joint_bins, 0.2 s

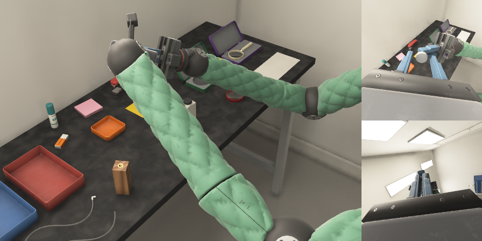R joints 19 37 0 107 -59 16 31, 848 -413 383, 77 43 47, 31 41 -86, 6. L joints 74 -3 -55 69 95 -62 126, 853 -383 400, -8 -89 -45, -94 21 -26, 46. Torso joints 743. Camera 823 631 986, -6 -77 -63, -99 10 -3

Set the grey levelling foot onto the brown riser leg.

128 128 128 128 128 128 128 0 128 128 128 128 128 128 128 15 128
